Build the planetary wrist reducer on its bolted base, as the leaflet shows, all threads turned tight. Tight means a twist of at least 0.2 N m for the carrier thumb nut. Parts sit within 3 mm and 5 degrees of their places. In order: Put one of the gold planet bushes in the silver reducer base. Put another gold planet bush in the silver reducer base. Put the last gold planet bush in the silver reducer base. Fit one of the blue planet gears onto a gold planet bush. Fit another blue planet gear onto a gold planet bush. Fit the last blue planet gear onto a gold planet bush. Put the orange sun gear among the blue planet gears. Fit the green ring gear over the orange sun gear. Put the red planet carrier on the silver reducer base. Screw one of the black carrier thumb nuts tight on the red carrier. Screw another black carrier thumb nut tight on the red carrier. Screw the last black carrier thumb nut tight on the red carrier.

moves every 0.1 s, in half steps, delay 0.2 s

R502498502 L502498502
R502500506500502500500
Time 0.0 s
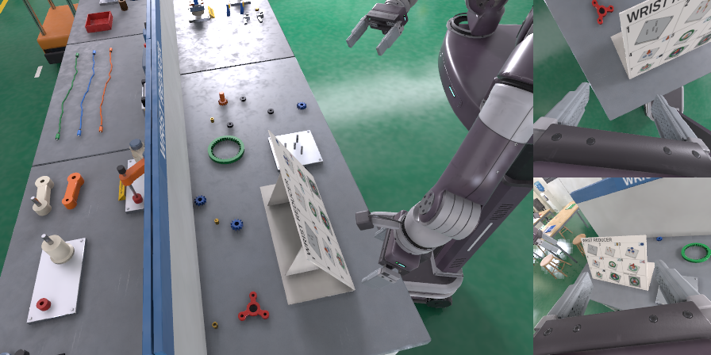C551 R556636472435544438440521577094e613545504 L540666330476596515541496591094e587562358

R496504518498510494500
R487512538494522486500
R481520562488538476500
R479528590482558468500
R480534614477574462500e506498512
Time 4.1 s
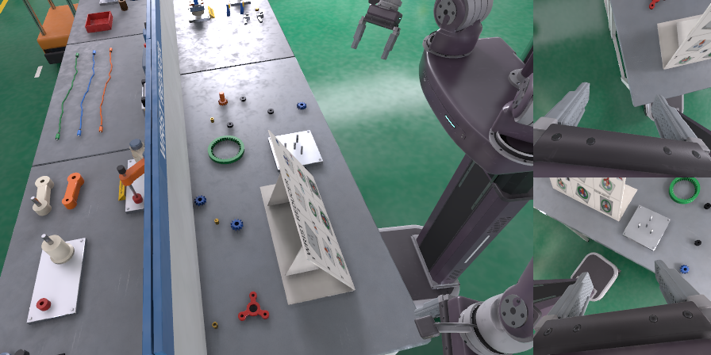C551 R566659496467585459422500562094e596545500 L555666285474596509519496598094e594562322

B524543560
B520535550
B515525536
B509514521
hold
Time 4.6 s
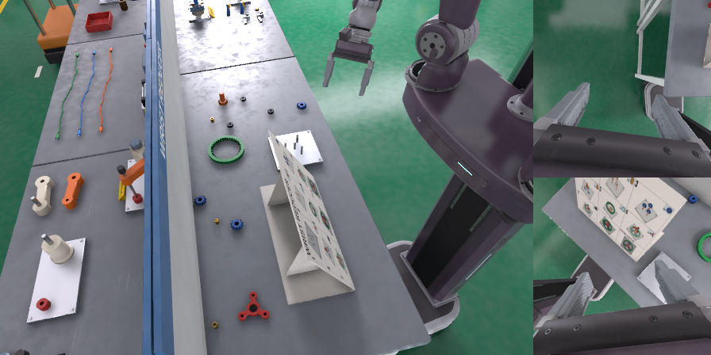C551 R542659452478585453409500542094e571545464 L581667244472596503495495600094e610562290

hold
hold
R501498498
hold
hold
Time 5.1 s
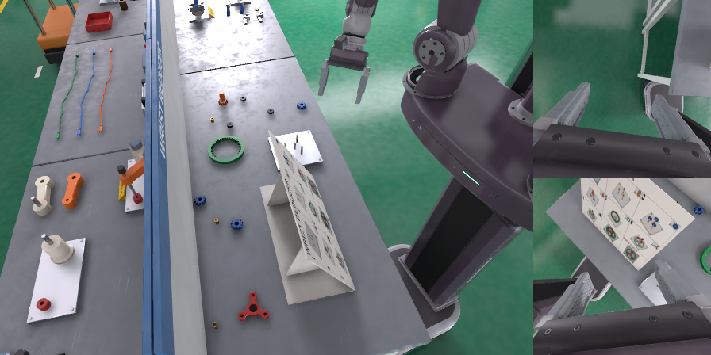C551 R539659447479585451408500539094e567545458 L586666240472596501491496600094e613561286

hold
hold
hold
L501498503
R502506501e500508500 L502506501e500508500
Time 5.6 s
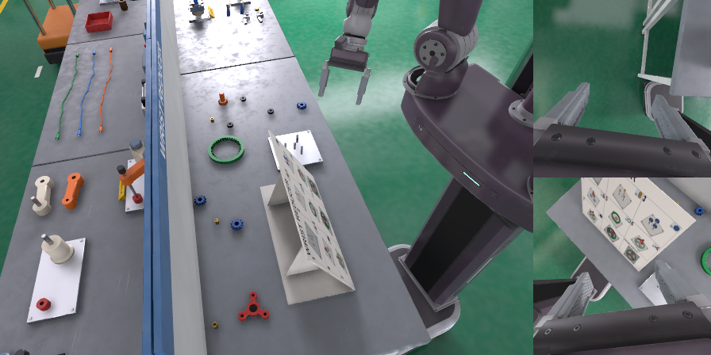C551 R539659445479585451408500539094e567545457 L586666239472596502491496600094e613562286

R500518500e500518500 L502518501e500518500
R500528500e501530498 L500528500e500528500
R502536501e500538500 L499536502e500538500
R502546501e498544503 L501544503e500544500
R501554503e494550506 L501550503e499550497
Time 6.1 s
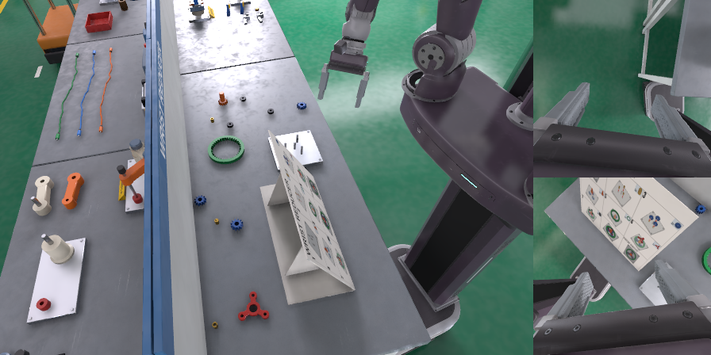C551 R539663446479585451408500539094e567548458 L586670239472596502491496600094e613566285

R501550503e495550504 L501548503e499548497
R500544500e500544500 L501544503e500544500
R500544500e500544500 L502544501e500544500
R502544501e500546500 L502544501e500546500
R501542503e500544500 L500542500e500544500
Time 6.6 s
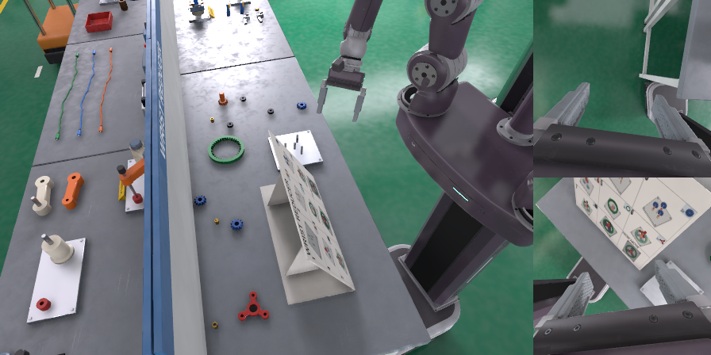C551 R539676446479585451408500539094e566561459 L586683239472596502491496600094e613578285

R501540503e501542498 L499538502e500542500
R502540501e501542498 L499538502e500540500
R502540501e501540498 L502538501e500540500
R499540502e500542500 L502540501e500542500
R499542502e500542500 L502540501e500542500
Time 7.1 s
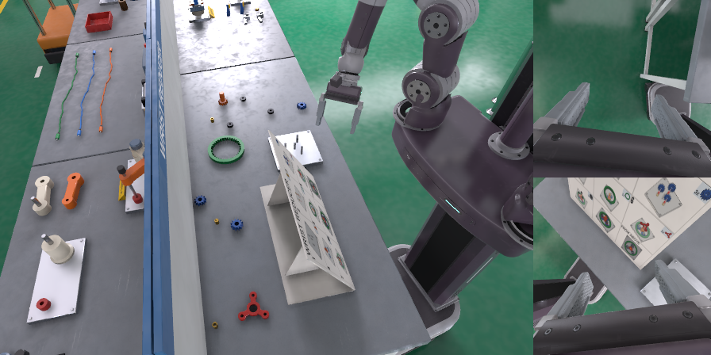C551 R539687446479585451408500539094e566573459 L586695239472596502491496600094e613590285

R502542501e500542500 L501540503e500542500
R502540501e500540500 L501540503e500542500
R501538503e501540498 L500538500e500540500
R501540503e500540500 L500538500e500540500
R502540501e500540500 L501538503e500540500
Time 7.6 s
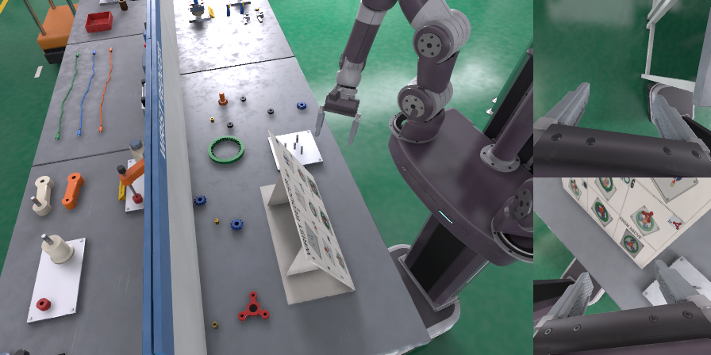C551 R539699446479585451408500539094e566584459 L586706239472596502491496600094e613601285

R500538500e500540500 L501538503e501540503
R500540500e501540498 L502538501e500542500
R502536501e502540497 L502536501e501540503
R501528503e509532492 L500526500e501534505
R501518503e506522494 L499516502e500522504
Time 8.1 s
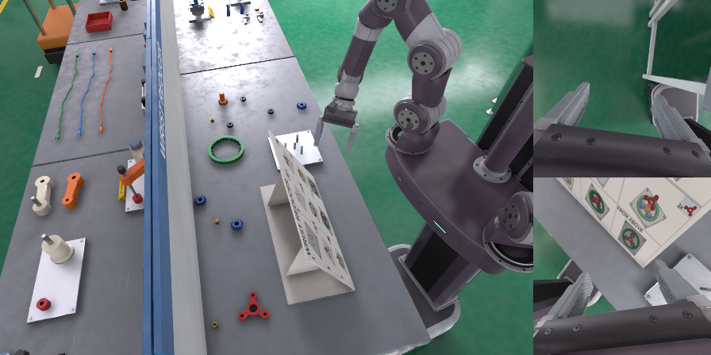C551 R539710446479585451408500539094e566595458 L586717239472596502491496600094e613612285

hold
L502500501
hold
hold
hold
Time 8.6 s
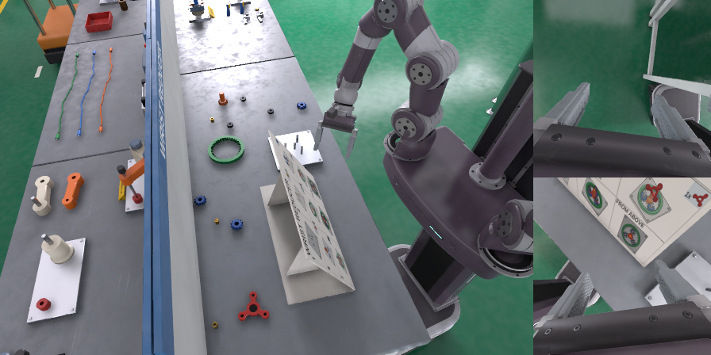C551 R539714446479585451408500539094e567599457 L586721239472596502491496600094e613617286

L484494512499502502460
L466490522500502504460
L444490537499504506460
L424494548498506511481
L412496556498506511500
L408498560500506512500
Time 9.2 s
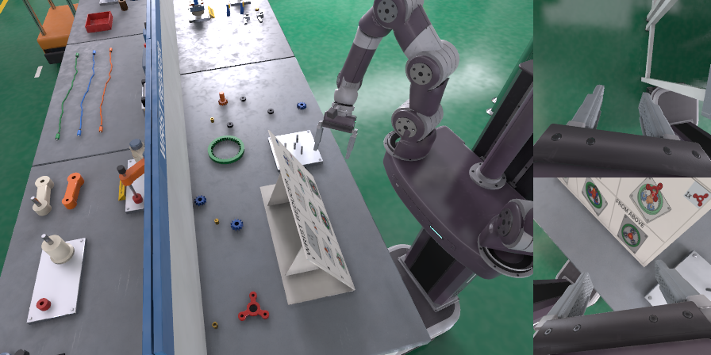C551 R539714446479585451408500539094e567599458 L579720244470595502493496600048e610615288

L408498560499506513500
L406500559499506513500
L406502559499508513500
L406502559499508513500
L406502559499506513500
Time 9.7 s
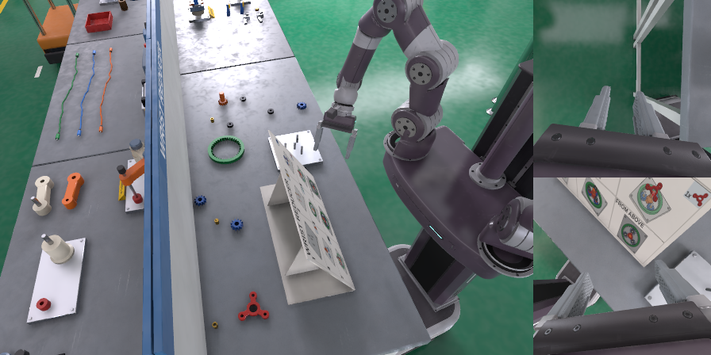C551 R539714446479585451408500539094e567599457 L555720259460592502499497600036e599613295

L406502559499506513500
L405502560501506514500
L405504560501508514500
L407504557499508513500
L407504557499506513500
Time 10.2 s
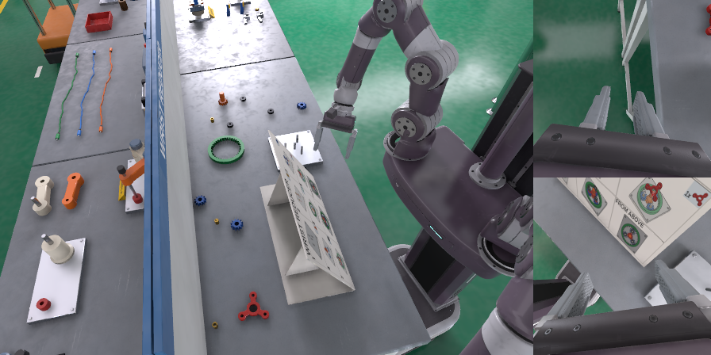C551 R539714446479585451408500539094e567599458 L529721275451587505506498600036e587616303

L408506560502506513500
L408506560502506513500
L407506557501506514500
L407506557501506514500
L409508558501506514500
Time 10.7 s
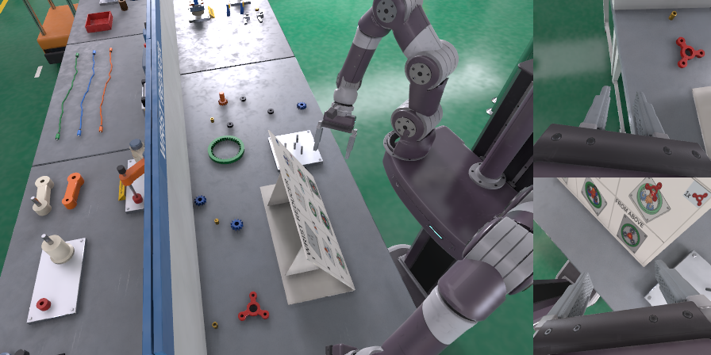C551 R539714446479585451408500539094e567599458 L504723291443581508512498599036e574623310

L409508558501506514500
L407508557502508513500
L407510557502508513500
L407512557501506514500
L409516558501506514500
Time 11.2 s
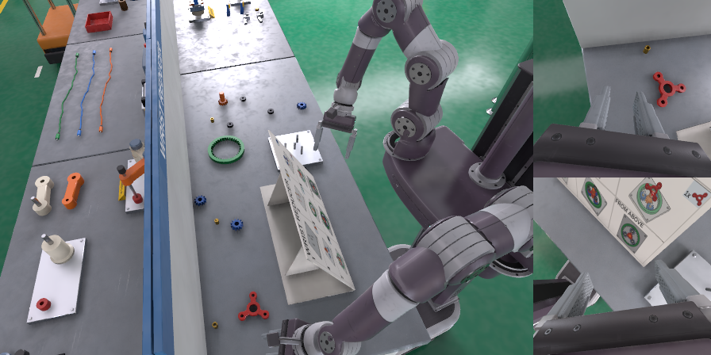C551 R539714446479585451408500539094e567599458 L479726306435575513518499598036e562634318

L412518556502506513500
L417520551502504513500
L435520541502504513500
L453518528
L476510514501502505500
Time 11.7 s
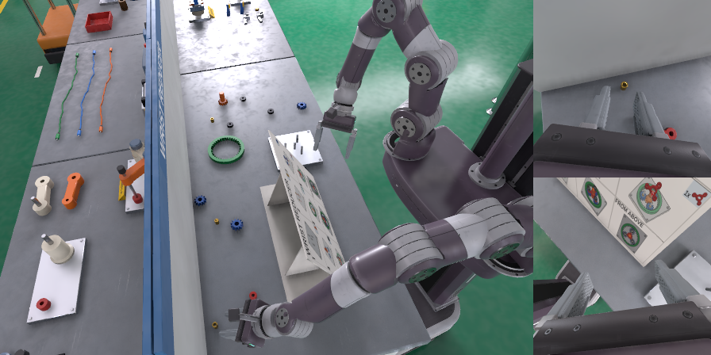C551 R539714446479585451408500539094e567599458 L456731322428568518524500597036e551651325

hold
hold
hold
hold
hold
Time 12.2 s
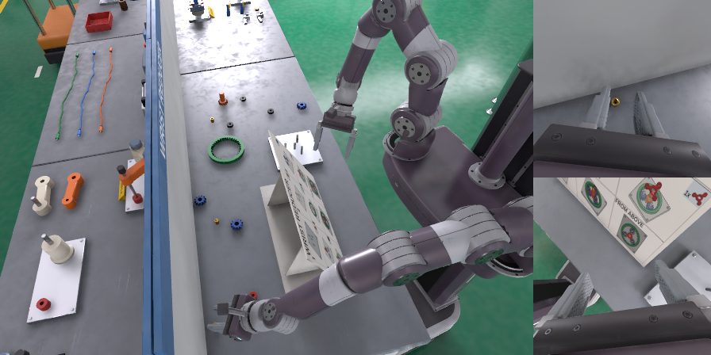C551 R539714446479585451408500539094e567599458 L449734326426565520526500597036e549659327

L504496498
hold
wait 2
L500494496503500511491
L499490490504500521500
L499490490504498516500
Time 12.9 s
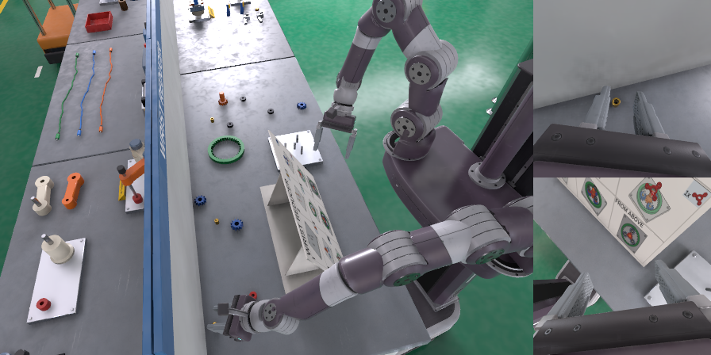C551 R539714446479585451408500539094e567599458 L449733325426564520526500597036e549659327

hold
L503498499499500502500
hold
hold
hold
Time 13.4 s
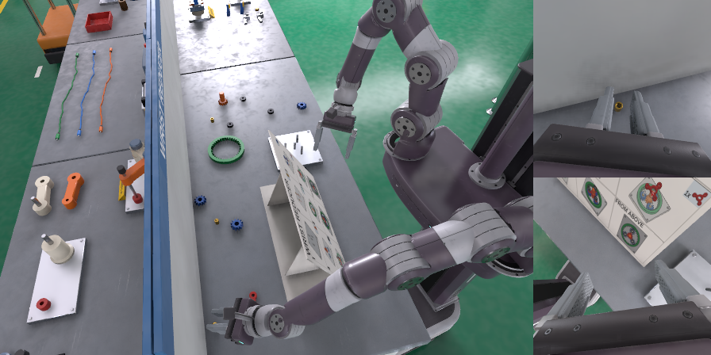C551 R539714446479585451408500539094e567599458 L449732324420556521525500597027e551661326

L499510502
L495522501502500501500
L493528500
L495528501
L499524502
L500514500
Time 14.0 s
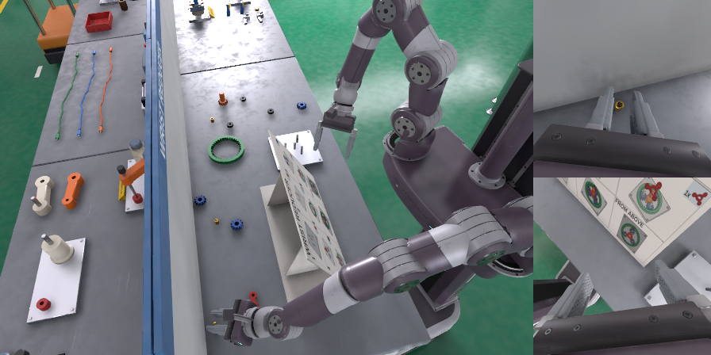C551 R539714446479585451408500539094e567599458 L447736324420556521525500597027e550666326

L501508498
hold
L503498499
hold
L503498499500500500473
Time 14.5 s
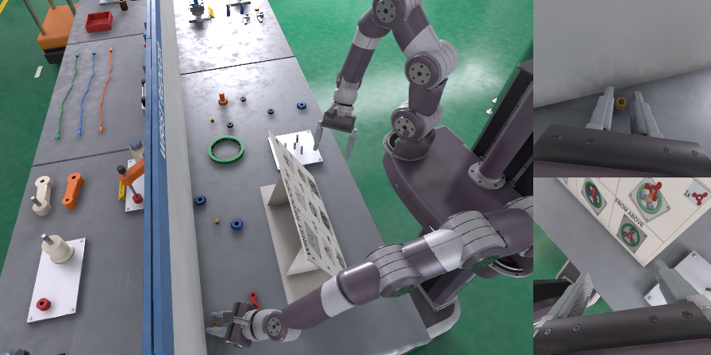C551 R539714446479585451408500539094e567599458 L447741325420556521525500597027e550671326

hold
hold
hold
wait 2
L503480499
L505462499
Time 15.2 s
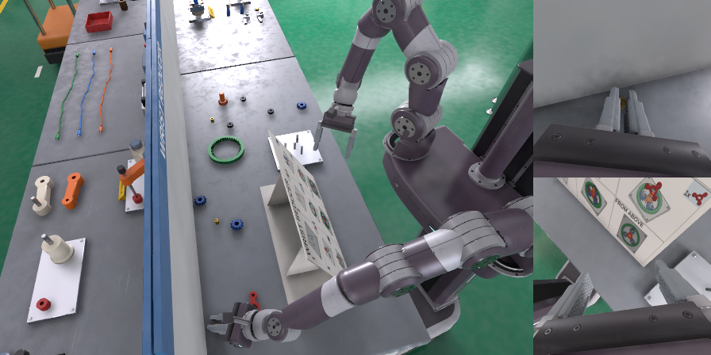C551 R539714446479585451408500539094e567599458 L447741325420556521525500597012e550671326

L520454498500506500500
L541458496499510497500
L567454492500514496500
L587448490500520496500
L598446490499522495500
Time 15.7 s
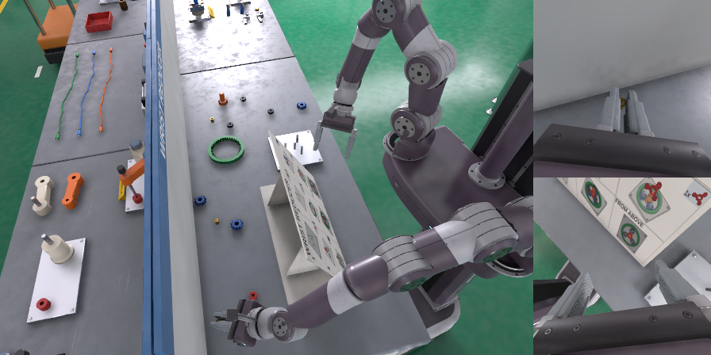C551 R539714446480585451408500539094e567599458 L452731324421556524529500596012e552660325

L602446492499520495500
L604448496499520495500
L605448498500520496500
Re501500498 L604452500500518496500e548422484
L606454504500516496500e553428492
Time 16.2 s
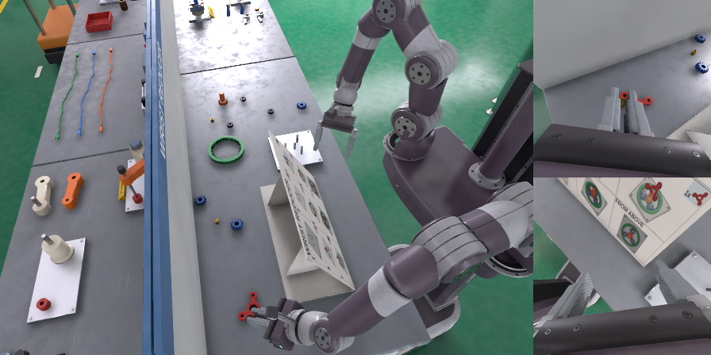C551 R539714446480585451408500539094e567600458 L478718321428560536545501589012e563636320

L608456509499516495500e557434498
L608458517500516496500
L607464527499514497500
L603472537499514497500
L600478551501514498500
